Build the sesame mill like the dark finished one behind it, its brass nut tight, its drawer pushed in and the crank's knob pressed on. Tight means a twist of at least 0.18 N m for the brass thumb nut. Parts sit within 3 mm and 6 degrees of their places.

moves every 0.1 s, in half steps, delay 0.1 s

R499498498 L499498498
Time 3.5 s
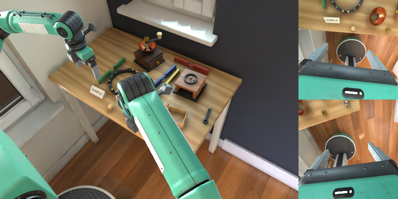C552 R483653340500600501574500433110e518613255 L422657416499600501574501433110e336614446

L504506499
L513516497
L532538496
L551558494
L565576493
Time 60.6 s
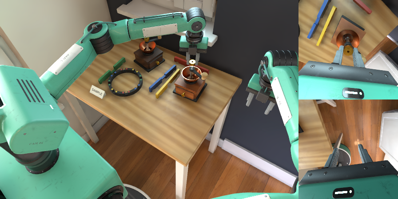C552 R582670372500600500581500441056e569617279 L530679441500600500597500477027e437629434

L497516500
L497512500
L497506500
hold
hold
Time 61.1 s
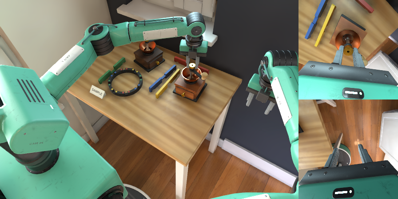C552 R582671372500600500581500441056e569617279 L530683440500600500597500477027e437632434

L496498498
hold
hold
R492498503495506504500
R486500511491516507500 L496500501
R477504523482532516500 L495502504
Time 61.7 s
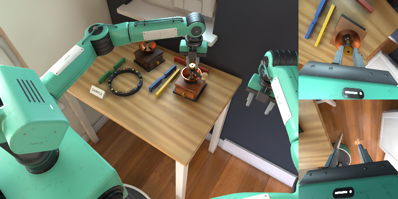C552 R581670372499600499580501440056e569617280 L530683440500600500597500477027e437632434

R469506532476544524500 L495504504
R462504539473552531500 L496502501
R457504543474556535500 L496502501500508500500e505498496
R457504546477558538500 L497502500502548499500e500500497
R458504547481558540500 L497504500502590499500
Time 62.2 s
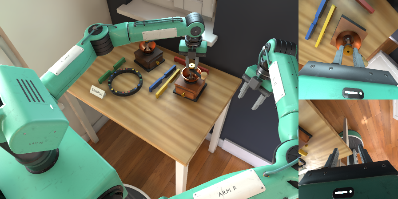C552 R574672381472595485550501413056e566620298 L530684441500600499597500475027e436632434

R460504549487558543500 L497504500502612499500
R459502552493558543500 L497504500500618497500e509508498
R462500552497558542500 L499504498500618497500
R461498558501558544500 L498504497500620497500
R464498558507558545500 L498504497500620497500e506510498
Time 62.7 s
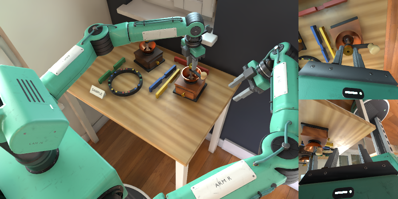C552 R563673394434575501499501400056e565631306 L529684441500600499538499407027e436632434

R467500558511558544500 L499504498500618497500
R467498558515560542500e519550450 L497504500500618497500
R470496559519558538500e517550447 L496504498502618499500e503506498
R474494558523556536500e512556447 L496504498502618499500
R479496552524552532500e509558455 L497504500502618499500
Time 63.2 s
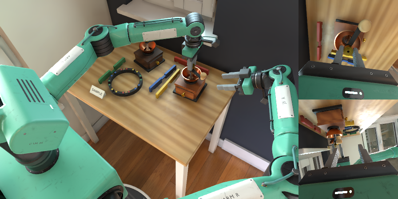C552 R555674410423543546449500414056e569644295 L530684441500600500438500422027e436633435

R484498538520540523500 L497504500499620498500
R490498523514526512500 L497504500500618497500
R494496512509514505500 L497504500500618497500e503506498
R495498504 L497504500500620497500
L497504500500620497500
